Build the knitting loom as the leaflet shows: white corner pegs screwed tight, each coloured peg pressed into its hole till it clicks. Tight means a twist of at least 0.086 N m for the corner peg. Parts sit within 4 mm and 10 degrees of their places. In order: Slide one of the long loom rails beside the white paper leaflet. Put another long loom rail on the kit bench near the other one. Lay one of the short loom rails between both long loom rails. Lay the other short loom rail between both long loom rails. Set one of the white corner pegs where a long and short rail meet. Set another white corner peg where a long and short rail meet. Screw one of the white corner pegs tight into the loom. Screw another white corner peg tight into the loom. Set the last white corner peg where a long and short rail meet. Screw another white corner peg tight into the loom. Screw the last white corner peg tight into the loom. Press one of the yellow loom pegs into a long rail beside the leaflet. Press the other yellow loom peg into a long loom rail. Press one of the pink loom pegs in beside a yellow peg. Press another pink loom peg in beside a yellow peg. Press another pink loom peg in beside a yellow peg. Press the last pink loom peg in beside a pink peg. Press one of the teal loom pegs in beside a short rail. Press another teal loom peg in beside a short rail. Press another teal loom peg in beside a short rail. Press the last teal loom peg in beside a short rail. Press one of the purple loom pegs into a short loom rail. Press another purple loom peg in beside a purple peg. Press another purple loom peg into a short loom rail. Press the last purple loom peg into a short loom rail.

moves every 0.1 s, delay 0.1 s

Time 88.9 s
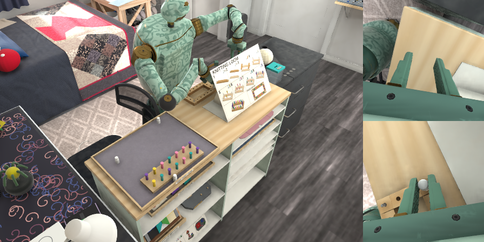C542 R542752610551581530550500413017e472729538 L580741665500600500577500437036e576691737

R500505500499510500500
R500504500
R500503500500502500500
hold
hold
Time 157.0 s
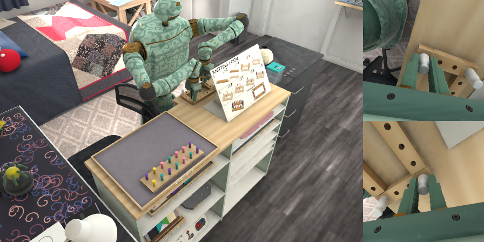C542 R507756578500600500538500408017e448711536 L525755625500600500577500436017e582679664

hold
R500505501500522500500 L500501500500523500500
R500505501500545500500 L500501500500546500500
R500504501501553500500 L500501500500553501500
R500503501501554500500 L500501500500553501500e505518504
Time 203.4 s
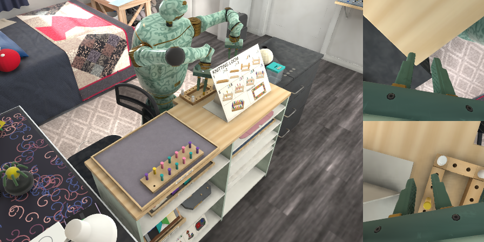C542 R517743579487592463405500532026e481670546 L575741669500600500401500516028e573697741

R477501453503493499500
R477502453503493499500
R477502452503493500500
R477501452503493500500
R477501452503493500500
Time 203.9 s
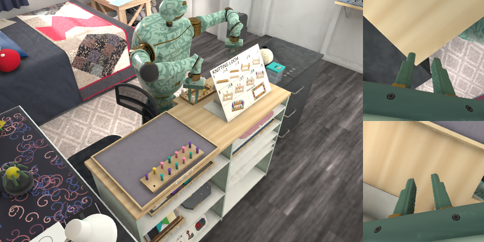C542 R504744553494595468402500518026e451679527 L575741669500600500401500516028e573697741

R478502452503493500500
R479502452503494500500
R478502452502495500500
R478501452502495500500
R480501451502495500500
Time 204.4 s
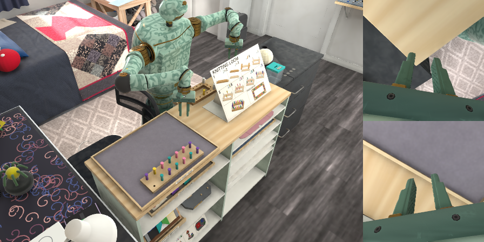C542 R490744524498597475400500505026e418691525 L575741669500600500401500516028e573697741

R480502451502495500500
R480502451502496500500
R481501451502496500500
R482501451501496500500
R482502451501496500500
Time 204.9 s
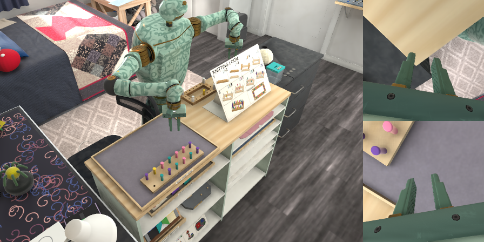C542 R479744497500598480400500496026e409695527 L575741669500600500401500516028e573697741

R481502451501496500500
R482501451501496500500
R482501451501497500500
R482502451501497500500
R483502452501496500500
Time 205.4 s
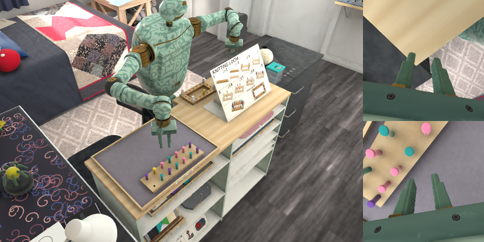C542 R469745472501599484401500490026e412696526 L575741669500600500401500516028e573697741

R485501456501496500500
R487501461501497500500
R490501471500498500500
R494502482499499501500
R498501491499499501500
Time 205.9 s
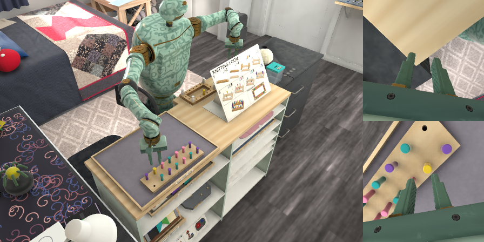C542 R460745450503599488401501483026e429696523 L575741669500600500401500516028e573697741

hold
hold
hold
R501509499
R500518499
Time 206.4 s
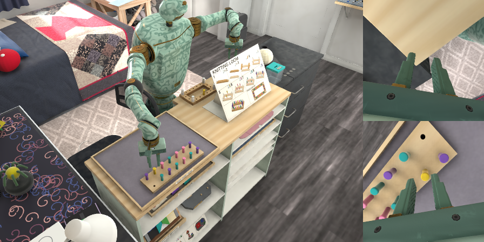C542 R460745448502599487402500483026e434696523 L575741669500600500401500516028e573697741

R500520499
R500516499
R500510500
hold
hold
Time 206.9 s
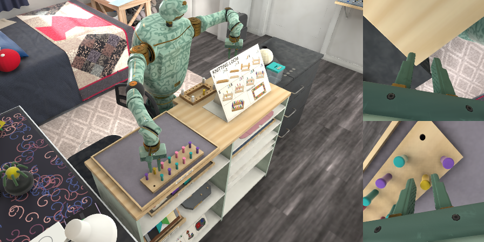C542 R460753447502599487402500483026e435700523 L575741669500600500401500516028e573697741

R500500501500500500474
hold
hold
hold
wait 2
R500491500
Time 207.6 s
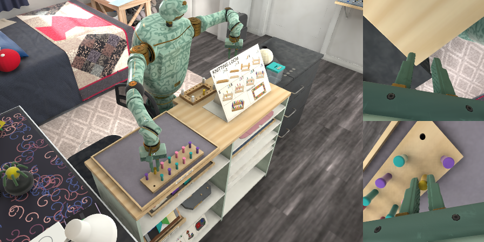C542 R460753447502599487402500483014e435700523 L575741669500600500401500516028e573697741

R500480501
R502470509500501500500e483483500
R505467518500502500500e471482501
R508478532500504500500
R512491543501505499500
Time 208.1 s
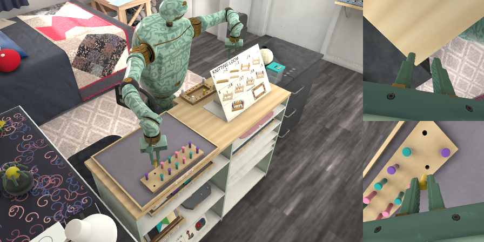C542 R462740453502599486401499485014e423693524 L575741669500600500401500516028e573697741

R513499549502505499500
R514501552502505500500
R515501554501505500500
R516501554501505500500
R515502554502506500500
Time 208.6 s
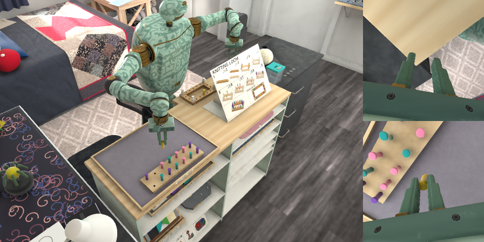C542 R469738477501599485400500493014e410694527 L575741669500600500401500516028e573697741

R515502553502506500500
R515502553501505500500e498493501
R515502553501505500500
R516501554502506500500
R516502554502506500500
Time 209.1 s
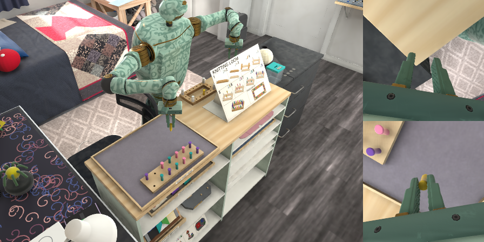C542 R478739509499599486400500505014e408692527 L575741669500600500401500516028e573697741

R516502553501505500500
R515502553501505500500
R515501554501505500500
R516501554501506500500e532483496
R516502554501506500500e538480498
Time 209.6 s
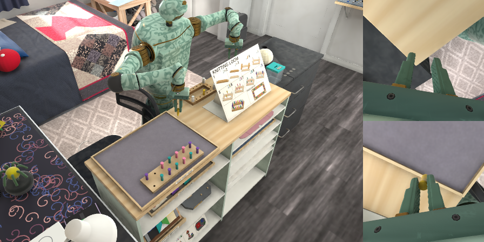C542 R487739538498599486401500515014e421686525 L575741669500600500401500516028e573697741

R516501554501505500500
R515501554501505500500
R515501554502506500500
R515501554502505500500
R516501554501505500500
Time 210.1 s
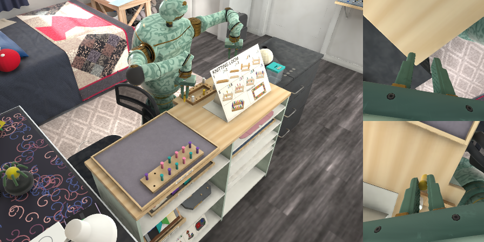C542 R495739564496599487403500525014e441678526 L575741669500600500401500516028e573697741

R516502555501506499500
R515501555501506499500
R515501554501505500500
R515502554502505500500
R514508548502505500500
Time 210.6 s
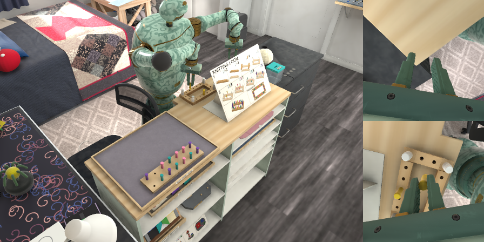C542 R505739596495599486406500535014e476667544 L575741669500600500401500516028e573697741

R511516539501504500500
R506520524501502499500
R502520510
R500514503
hold
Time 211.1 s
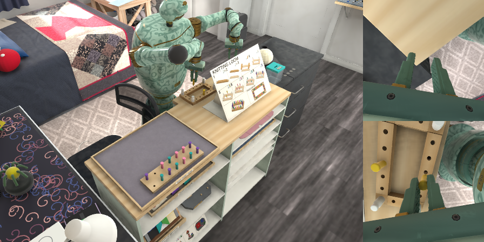C542 R509746609495599487408500540014e487670552 L575741669500600500401500516028e573697741

R500502501
hold
hold
hold
R499503499
R499505498
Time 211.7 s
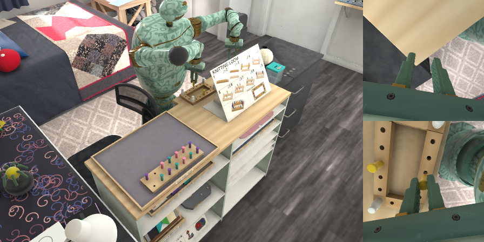C542 R509748609495599488408500540014e488671552 L575741669500600500401500516028e573697741

R499506499e500504498
R500506500e501506498
R500508500e501504499
R499511500
R498514501
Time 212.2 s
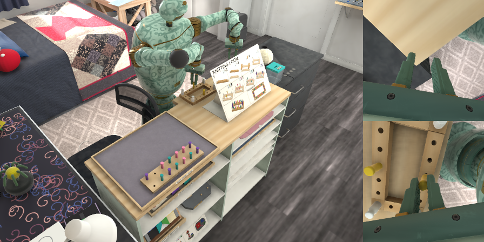C542 R509751609495599488408500540014e488674551 L575741669500600500401500516028e573697741

R498516502
R497513501
R498508501
R498503500
R498498500
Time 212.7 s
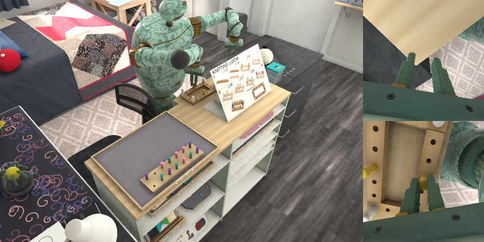C542 R509754609496599487408501540013e489676552 L575741669500600500401500516028e573697741

R498497500
hold
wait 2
R500502500
R500504500500500500513
hold
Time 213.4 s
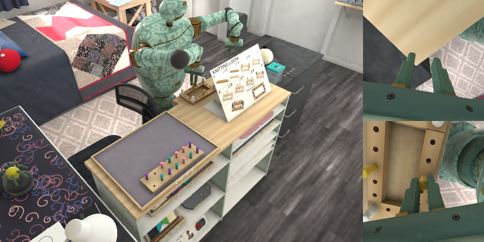C542 R508753609495599488408500540013e489675551 L575741669500600500401500516028e573697741

R500502500
hold
R499500500
R499492500
R499483498
R498479487500498500500
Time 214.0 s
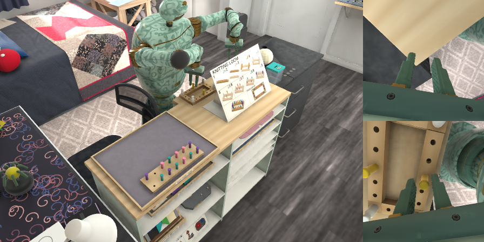C542 R508752609495599488408500540026e489674551 L575741669500600500401500516028e573697741

R497481473500496500500
R496489459501494500500
R496497451501492500500
R495502448500492500500
R495502447499492500500e455516471
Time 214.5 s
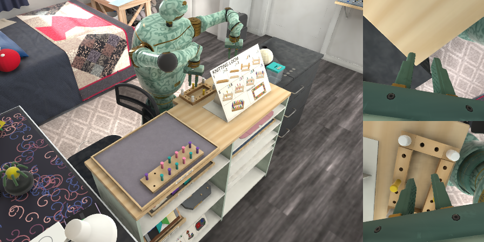C542 R506744590496599489405500530026e467674535 L575741669500600500401500516028e573697741

R494502447499492500500
R495502447500492500500
R495502447500492500500
R495502447499491500500
R495502447499491500500
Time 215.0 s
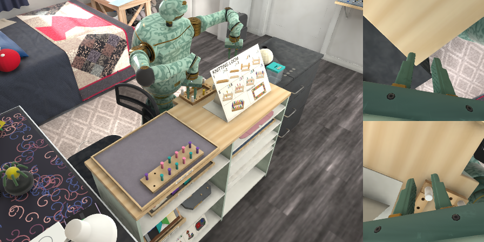C542 R504744564498599490401500516026e447683526 L575741669500600500401500516028e573697741

R495502447500492500500
R495501446500492500500
R495502446500492500500
R495502447500492500500
R495502447499492500500
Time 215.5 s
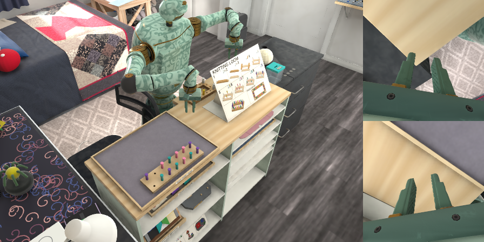C542 R501744535499600491400499500026e430690523 L575741669500600500401500516028e573697741

R494502447499492500500
R495501447500491499500
R495501447500492499500
R495502447500492500500
R495502447500492500500
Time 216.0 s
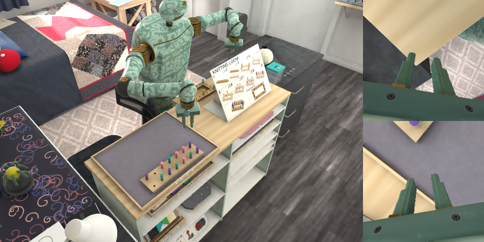C542 R497745503501600493402500483026e426695523 L575741669500600500401500516028e573697741

R495502448499492500500
R495502448499491500500
R496501448499492500500
R496502452499493500500
R497502459499493500500
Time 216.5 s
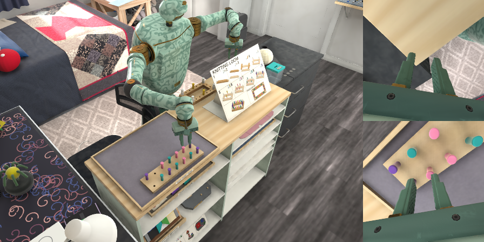C542 R494745474502600495405500467026e439697523 L575741669500600500401500516028e573697741

R498502469499495500500
R498502480499497500500
R499501490
hold
hold
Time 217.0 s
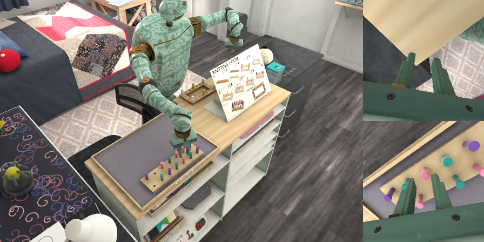C542 R493745462503600495408501461026e452697525 L575741669500600500401500516028e573697741

R501501500
hold
R500502500
R499509500
R499517501
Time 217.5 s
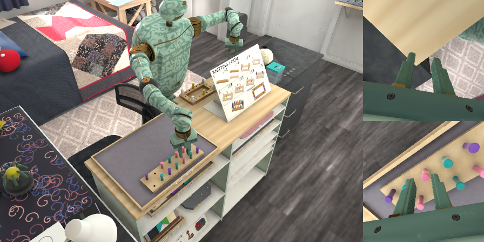C542 R493746462503600494408500461026e452697525 L575741669500600500401500516028e573697741

R499519500
R500516500
R500510501
hold
hold
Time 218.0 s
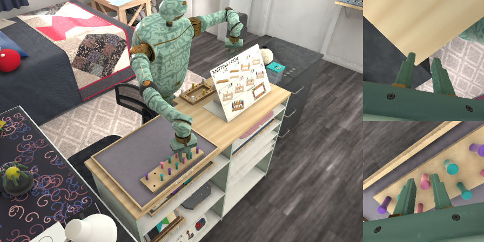C542 R493753462503600495408500461026e451701525 L575741669500600500401500516028e573697741

R499500500500500500474
hold
R500501500
hold
hold
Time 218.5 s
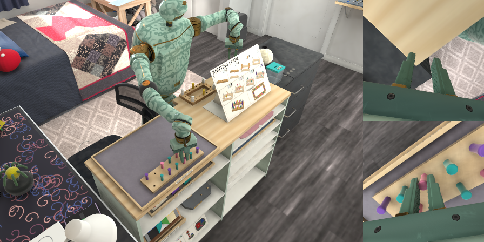C542 R493753462503600495408500461014e451701525 L575741669500600500401500516028e573697741

hold
R500491500
R500480502
R500470510e484483496
R500467520500502500500
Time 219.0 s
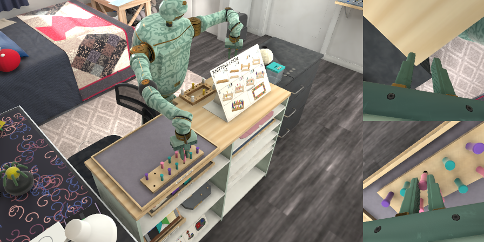C542 R493745463503600494408500461013e448697524 L575741669500600500401500516028e573697741

R499478534500504500500
R500491545501504500500
R500499552502504500500
R500501555502505500500
R500501557502506501500
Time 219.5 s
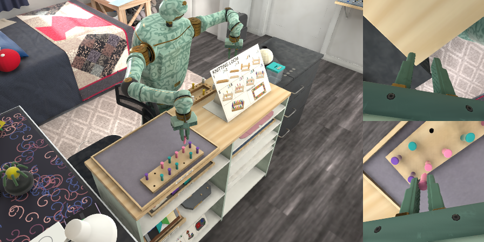C542 R494739484502600493405500467013e431695523 L575741669500600500401500516028e573697741

R500501557502506501500
R500502556501505500500
R500502556501505500500
R500501556502505500500e498491501
R500502556502505501500e501488501
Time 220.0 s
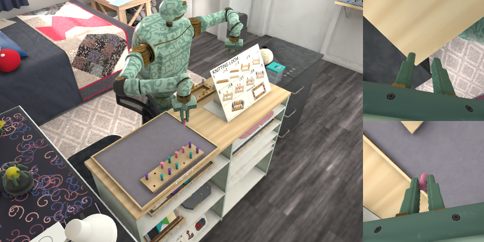C542 R494739515502600493403500477013e421693524 L575741669500600500401500516028e573697741

R501502556501506500500
R502501556501506500500
R505501556501506500500
R509502556501508500500
R513502555501509501500
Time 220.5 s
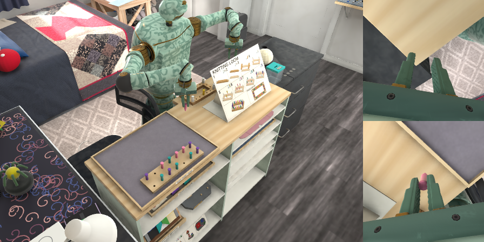C542 R496739545501600493401500489013e426688524 L575741669500600500401500516028e573697741

R517501554502510501500
R522501552501511500500
R526501550501512499500
R530501548501514499500
R534501545501515500500
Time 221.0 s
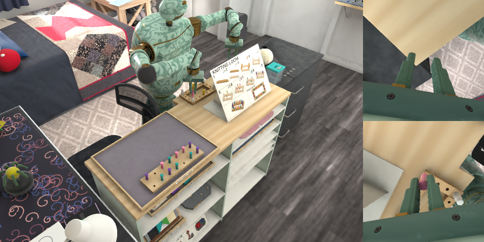C542 R508739573499600493401500510013e451680527 L575741669500600500401500516028e573697741

R536501544501515500500
R537502543501515499500
R533508537501514499500
R526516530501511499500
R516521519501507499500
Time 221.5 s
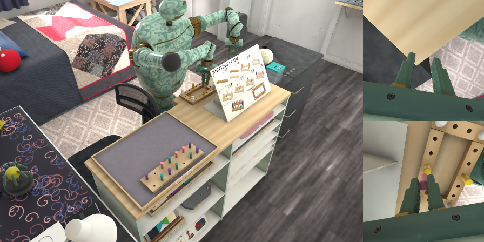C542 R526741594497600494407499537013e479674543 L575741669500600500401500516028e573697741

R507521508
R502513502
R500505501
hold
hold
